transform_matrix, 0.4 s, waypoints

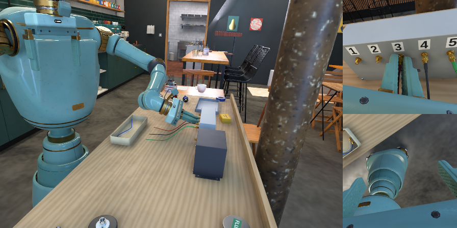R 385 -224 1161, 0 0 -100, 0 -100 0, 110. L 635 192 922, 83 44 -35, 30 -87 -39, 7. Base. Camera 947 -591 1255, -45 82 -35, 87 50 5
right matrix: 1.000 0.000 0.003 0.385 0.000 -1.000 0.000 -0.224 0.003 0.000 -1.000 1.161; gripper: 0.110
left matrix: 0.478 0.297 0.827 0.635 -0.217 -0.872 0.439 0.192 0.851 -0.389 -0.352 0.922; gripper: 0.007
base: 0.000 0.000 0.000

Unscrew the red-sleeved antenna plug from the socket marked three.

right matrix: 1.000 0.000 0.002 0.385 0.000 -1.000 0.000 -0.224 0.002 0.000 -1.000 1.161
left matrix: 0.212 0.290 0.933 0.635 0.560 -0.819 0.127 0.194 0.801 0.495 -0.336 0.921; gripper: 0.005
